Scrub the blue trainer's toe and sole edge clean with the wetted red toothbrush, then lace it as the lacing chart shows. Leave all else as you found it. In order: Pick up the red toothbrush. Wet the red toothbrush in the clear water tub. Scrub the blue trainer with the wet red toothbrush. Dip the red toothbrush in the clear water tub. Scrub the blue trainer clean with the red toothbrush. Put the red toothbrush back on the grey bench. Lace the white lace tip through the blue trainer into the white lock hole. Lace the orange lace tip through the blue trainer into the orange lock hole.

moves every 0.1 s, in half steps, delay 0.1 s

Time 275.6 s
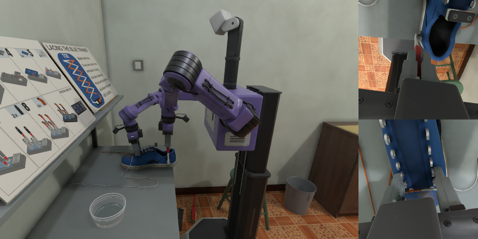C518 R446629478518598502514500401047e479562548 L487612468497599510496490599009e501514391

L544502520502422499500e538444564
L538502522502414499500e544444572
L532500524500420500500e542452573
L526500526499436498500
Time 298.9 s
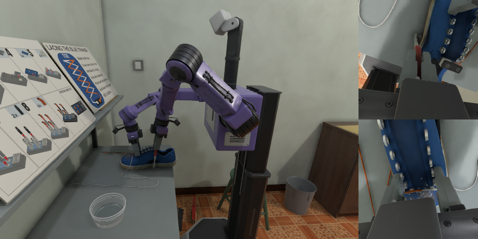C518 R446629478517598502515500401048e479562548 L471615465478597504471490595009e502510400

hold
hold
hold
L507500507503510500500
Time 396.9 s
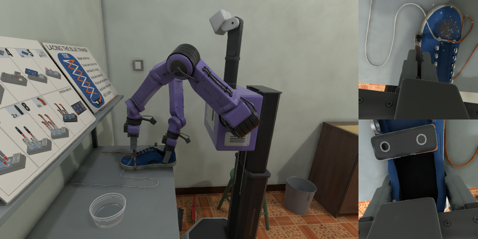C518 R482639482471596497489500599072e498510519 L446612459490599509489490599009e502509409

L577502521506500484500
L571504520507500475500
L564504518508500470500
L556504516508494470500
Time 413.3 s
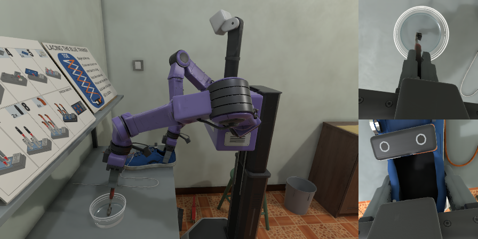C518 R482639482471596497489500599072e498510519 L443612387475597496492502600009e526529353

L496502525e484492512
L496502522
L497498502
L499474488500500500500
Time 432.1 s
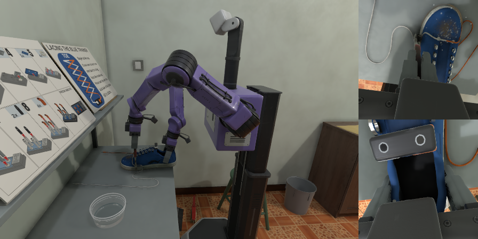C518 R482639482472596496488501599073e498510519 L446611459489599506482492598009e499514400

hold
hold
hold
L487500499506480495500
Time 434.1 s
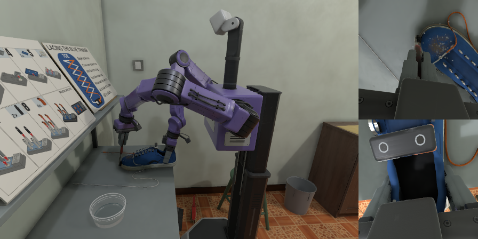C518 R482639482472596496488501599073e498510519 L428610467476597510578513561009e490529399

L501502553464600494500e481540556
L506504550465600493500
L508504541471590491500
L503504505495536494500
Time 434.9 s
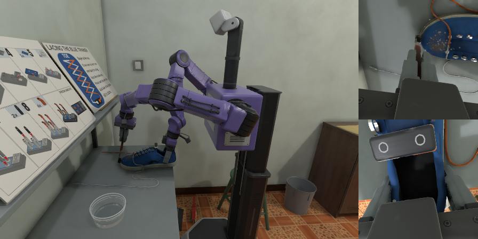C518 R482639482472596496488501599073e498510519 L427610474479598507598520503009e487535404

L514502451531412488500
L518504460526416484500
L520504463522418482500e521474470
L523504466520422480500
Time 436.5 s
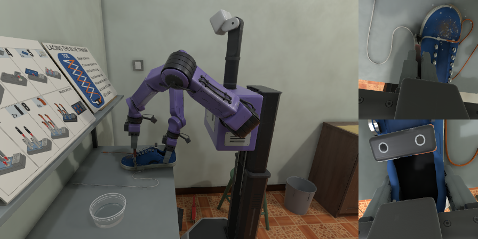C518 R482639482472596496488501599073e498510519 L446611459490599507483492598009e498515398

L499502506
hold
hold
L486502500505482497500
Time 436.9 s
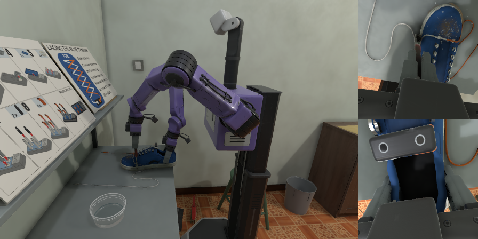C518 R482639482472596496488501599073e498510519 L447611459490599507480491598009e498515399

L473502497504466495500
L458502496503478500500
L448500496503506510500
L449500497504538519500
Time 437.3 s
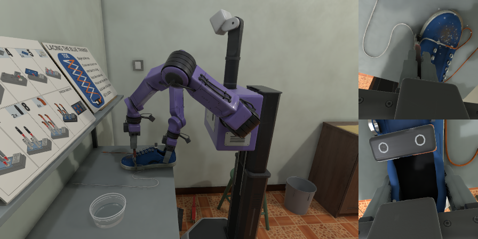C518 R482639482472596496488501599073e498510519 L444611458492600506467492594009e498515401

L454502498505556524500e495522462
L462502502503568525500e494526457
L467502509500574524500e492528459
L470502517494576522500e489528474
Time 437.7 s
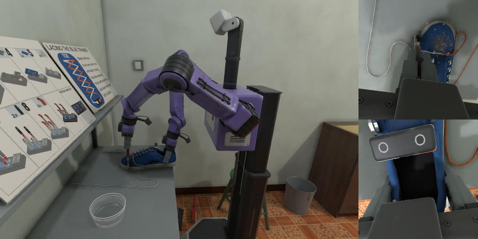C518 R482639482472596496488501599073e498510519 L437611458483598510495489599009e496519397

L472500523490576520500e486526491
L473502527486576518500e483528500
L473500531483578514500e482530506
L477500536479582512500e479534512
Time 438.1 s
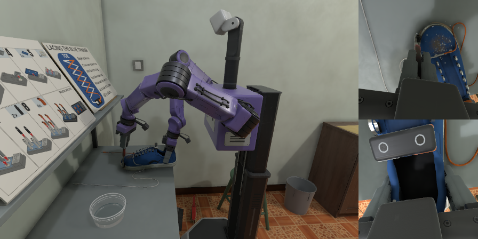C518 R482639482472596496489501599073e498510519 L432611460477597512539498592009e494523395

L479500540477586509500e478536518
L482500547472590505500e477536536
L484500553467594502500e476538552
L492502557466598497500e478538558
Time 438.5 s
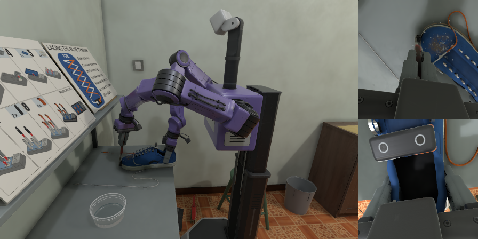C518 R482639482472596496489501599073e498510519 L429610467476597509578513561009e490529399

L500502554467600494500e480538558
L506504550465600493500e485536558
L509504543470592492500e490534544
L505504506495536494500
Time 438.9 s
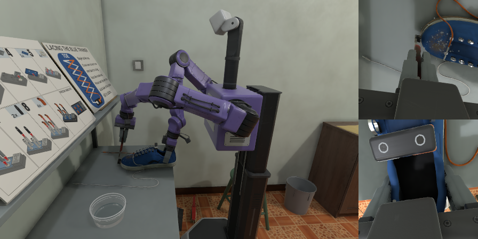C518 R482639482472596496489501599073e498510519 L427610475479598500598521505009e486534410

L500502466524472495500
L500502438542426497500
L506504429544410496500e523476402
L511504440536410492500e524476424
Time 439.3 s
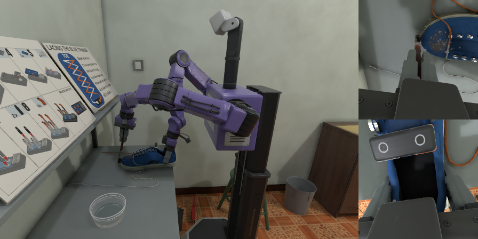C518 R482639482472596496488501599073e498510519 L428610473479598507598521504009e487535404

L515504452531412488500e524476441
L518504460527416486500e522472462
L522504465523418484500e522472469
L524502468520422480500
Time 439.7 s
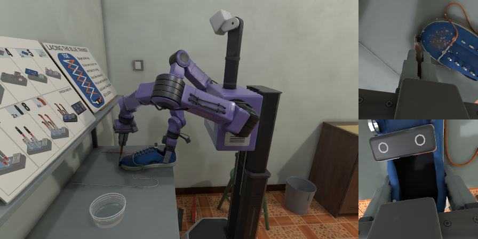C518 R482639482472596496488501599073e498510519 L430611464477596515582512555009e491530393

L525502473518426480500
L524502478514426478500
L525502487511426477500e513474508
L525500494505428477500e508476519
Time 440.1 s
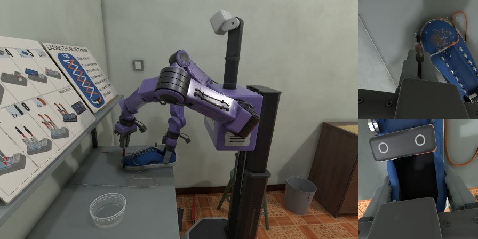C518 R482639482472596496488501599073e498510519 L434611459479597515550497587009e494525391

L529500499504432475500e508476521
L537500503501440477500e509474523
L546500506502450479500e512476513
L549502509504452485500e515472511
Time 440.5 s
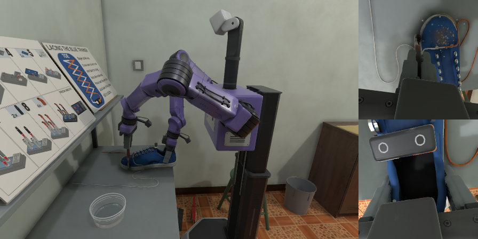C518 R482639482472596496488501599073e498510519 L439611458486599510510492599009e495520395

L544502510505452489500e519470513
L530502511504464495500e515476514
Le509488506
L502500506503494498500
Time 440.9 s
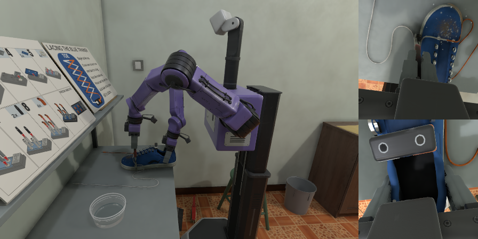C518 R482639482472596496488501599073e498510519 L446611459490599507482491598009e498515398

hold
hold
hold
L486500500503482498500
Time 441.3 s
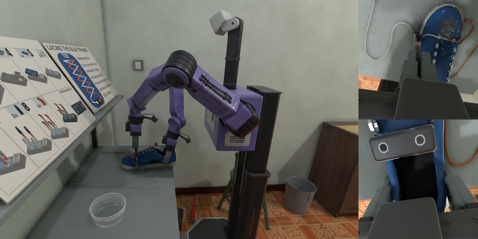C518 R482639482472596496488501599073e498510519 L447611459491599507479492597009e498515399

L472500498505468497500
L456500497504480502500
L446502497503506510500e490514493
L447502498504538519500e490520475
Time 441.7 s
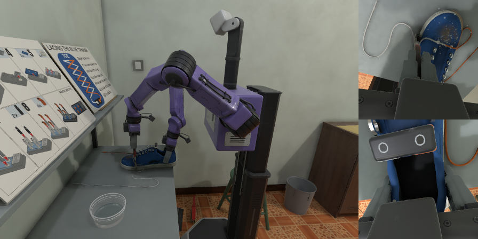C518 R482639482472596496488501599073e498510519 L444611458492600506467492594009e498515401

L456502500505556524500e494520460
L462502502504568526500e496522456
L467502509500574524500e494526460
L468502518495576521500
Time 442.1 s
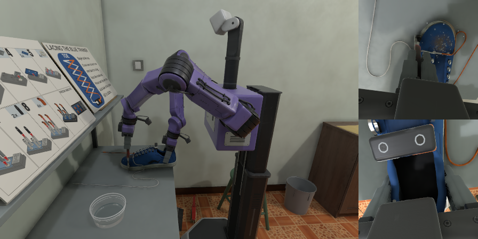C518 R482639482472596496489501599073e498510519 L437611458484598509494490599009e496519397

L470500524490576520500
L471500528487578517500
L475500530484580516500
L476500535484584512500e481536504
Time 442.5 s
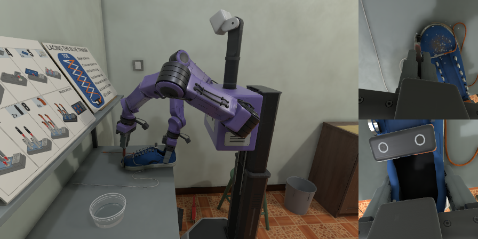C518 R482639482472596496489501599073e498510519 L432611461477597511539499592009e494523396

L479502540480586510500e479538512
L481500548472590505500e476540535
L485500555467594502500e476538552
L494502556466598497500e478538558
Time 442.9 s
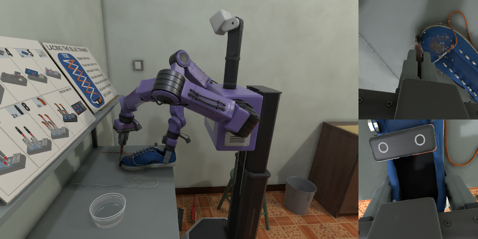C518 R482639482472596496489501599073e498510519 L429610467476597510578513561009e490529399

L501504553465600496500e480538558
L506504550465602493500e484540556
L508504541470592489500
L505504506496536491500
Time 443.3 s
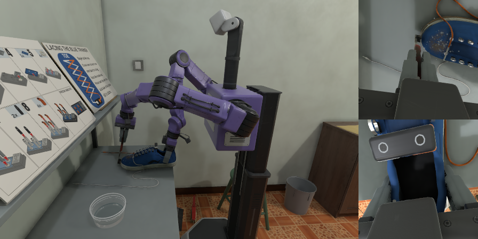C518 R482639482472596496489501599073e498510519 L428610475479598500598521504009e486535410

L501502467524472495500
L501502440542426497500e517480400
L507502431544410496500e522476400
L513504439536410492500e524476421
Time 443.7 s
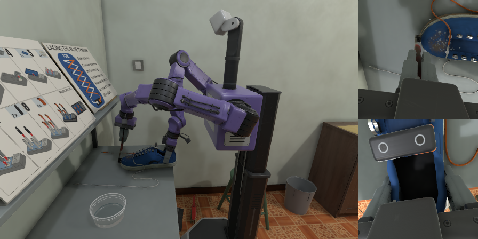C518 R482639482472596496488501599073e498510519 L428610474479597507598521504009e487535404

L517504451531412488500e525472445
L518504460526416484500e522472462
L523504464523418481500e520474473
L524504468519422479500e519476479
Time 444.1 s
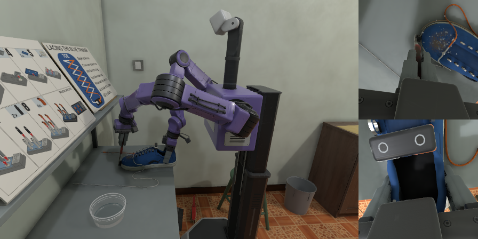C518 R482639482472596496488501599073e498510519 L430610464476596515582512555009e491530393

L525504473518424477500e518476484
L526504479515426477500e515474497
L527502486511426475500e513472508
L528502495507428475500e508474521
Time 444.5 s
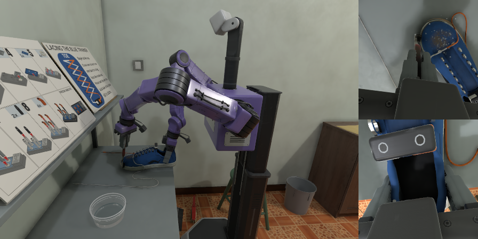C518 R482639482472596496488501599073e498510519 L433611459479597515550497587009e494525391

L530500501504430475500e506476525
L538500505503440476500e507478520
L547502508504448478500e509480513
L550502511504452482500
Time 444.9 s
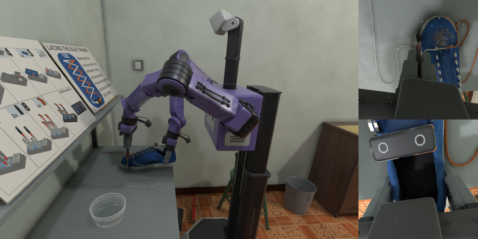C518 R482639482472596496488501599073e498510519 L438611458485598509510492599009e495520395

L547502513506452488500
L531500512507464493500
hold
hold
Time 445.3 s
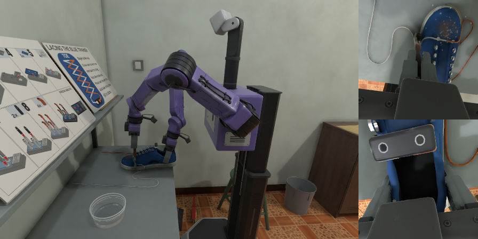C518 R482639482472596496488501599073e498510519 L446611459490599506482493598009e498515399

hold
hold
L488500501505482494500
L476500497506470491500
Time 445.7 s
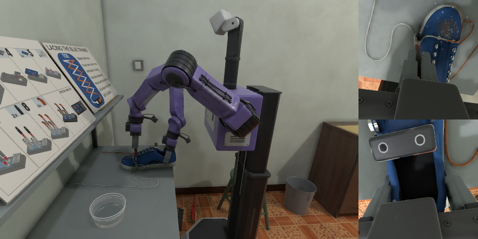C518 R482639482472596496488501599073e498510519 L447611459490599506479492598009e498515399

L459500495505480497500
L448500496504508509500
L449500497503538518500e491520474
L454502498504556522500e493524463
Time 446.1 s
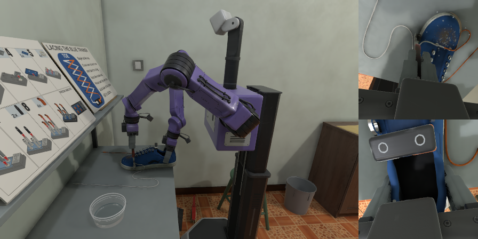C518 R482639482472596496488501599073e498510519 L442610458493600506470492595009e497517401

L462502502503568525500e496524456
L467504506502574523500e495526462
L472502515496576522500e491524474
L472502523491574519500e487526489
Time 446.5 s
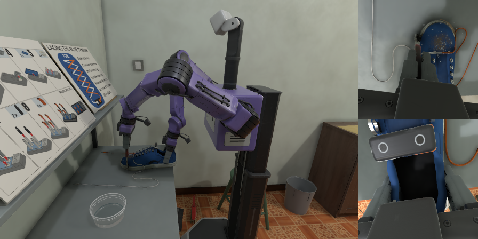C518 R482639482472596496488501599073e498510519 L436611458483598510508491599009e495521396

L472500530486576518500e485526503
L475502533483578514500e483530507
L477500536482582513500e481532511
L479500540480586510500e480534517
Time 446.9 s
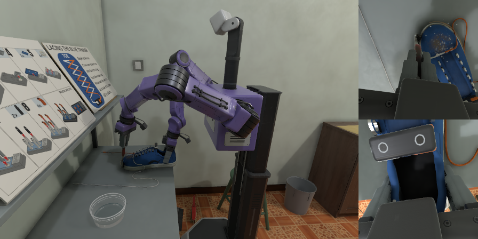C518 R482639482472596496488501599073e498510519 L432611462478597510551502586009e492525396

L481500548474590504500e478534538
L484502553467594499500e476536556
Re488512501 L492502557465596496500e480536561
L500504554467598494500e483536559
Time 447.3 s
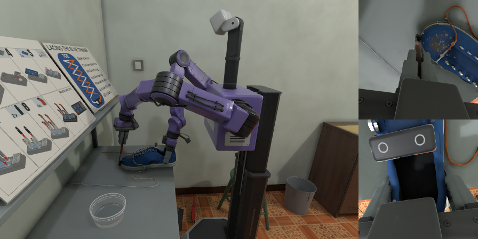C518 R482639482472596496489501599073e498510519 L428610469478597505586517548009e488531403

L506504550467598492500e487536554
L508504541473588490500e490532544
L505502506497536492500e495514494
L499502468524476495500e505498438
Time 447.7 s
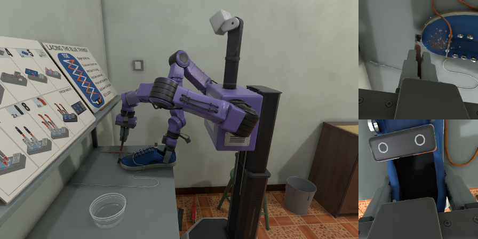C518 R482639482472596496489501599073e498510520 L428610477479598495597520490009e486536413

L501502440542430497500e513484402
L507504431543412494500e520480402
L513502439536410492500
L517504451531412488500
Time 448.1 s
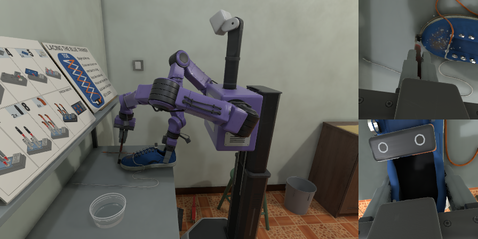C518 R482639482472596496488501599073e498511520 L428610470479597508597520517009e487534401

L520504459526416484500
L522504465523418484500e521476468
L522504469520422480500
L525504473519424479500
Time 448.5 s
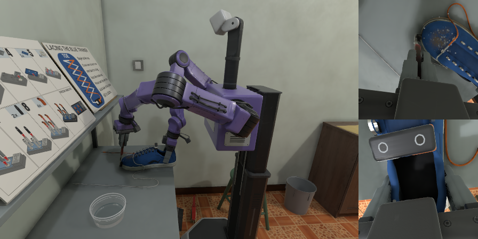C518 R482639482472596496488501599073e498511520 L431610463478597513576509564009e491529393

L525502480515426477500
L527500486511426477500e512474503
L527500493507426475500e508476514
L527500500503430476500e508476521
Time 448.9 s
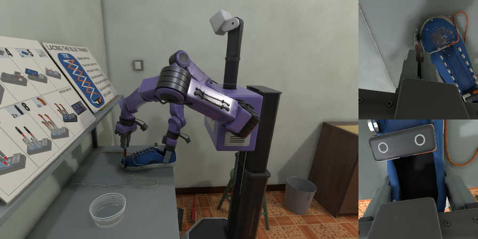C518 R482639482472596496488501599073e498511520 L435610458483598513541495591009e494525392

L537502503503440476500e508478519
L545502507504450478500e511478512
L549500509506450484500e516472508
L546500509506448488500e519470509
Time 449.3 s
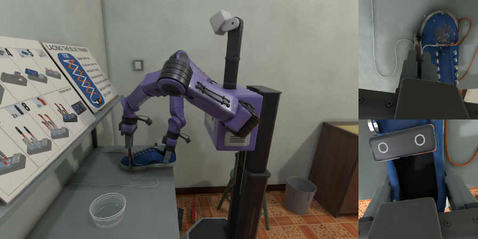C518 R482639482472596496488501599073e498510520 L441611458490599508504492600009e495520396

L534500496505460494500e519474496
L522502479e518484480
L510502476e513494473
L502502482e507498485
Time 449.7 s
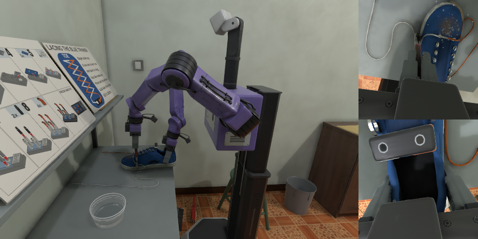C518 R482639482472596496488501599073e498511520 L448610458492599509479490597009e498516396

L498502494499500498500e502498496
Le500498500
hold
L497502500500500500500
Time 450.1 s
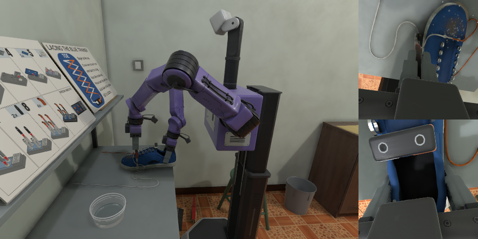C518 R482639482472596496488501599073e498511520 L448610455493599509479490597009e499515394

L497492495500516503500
L496474488495546503500
L496460481494572505500e506514457
L498452477492586503500e507520451
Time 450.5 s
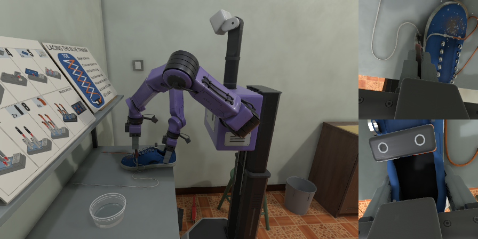C518 R482639482472596496488501599073e498510520 L448609455492599509488490599009e500515393

L500460473492590503500e505524449
L503472470492592503500e505524452
L510490466494594502500e505528452
L515504462494594502500e505534449
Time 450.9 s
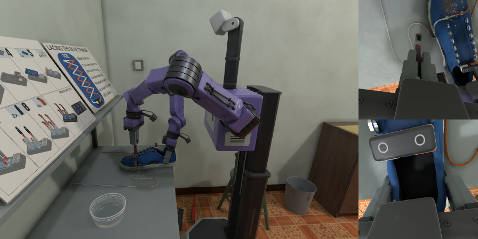C518 R482639482472596496488501599073e498511520 L449602450494600508539495592009e501519384

L520512459494592502500e507536448
L522516459494592502500e508538450
L522516459496592501500e511538450
L522516459496594501500e513538453
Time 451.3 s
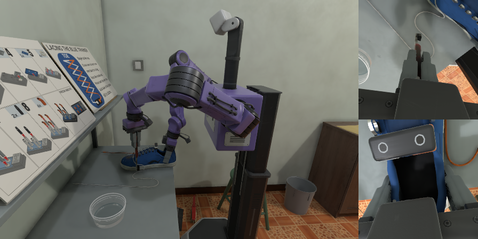C518 R482639482472596496488501599073e498511520 L452603444497600507582499558009e502525375

L519520464497576500500
L512524479498548501500
L504532492
L499534498
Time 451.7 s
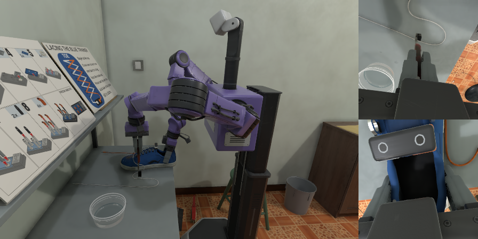C518 R482639482472596496488501599073e498511520 L456606438499600506599500516009e504531369

L497536500
L497536500
L498530501
hold
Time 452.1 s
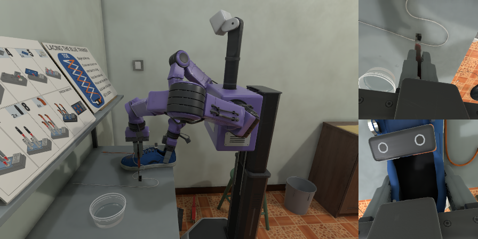C518 R482639482472596496488501599073e498511520 L456611437499600506599500513009e503533369

hold
hold
hold
L497502500500500500509
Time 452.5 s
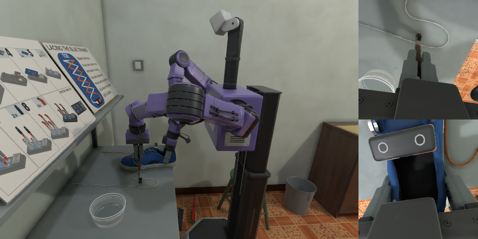C518 R482639482472596496488501599073e498511520 L456614438499600506599500513009e502533369

hold
hold
L497506500
L497510500497500500500
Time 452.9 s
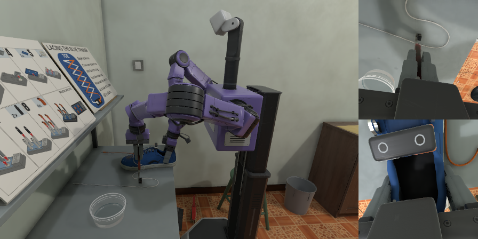C518 R482639482472596496488501599073e498511520 L456614438499600506599500513009e502533369

L497516500496500498500
L497518500494500499500
L498522497493500497500
L498526497492500499509e487510509
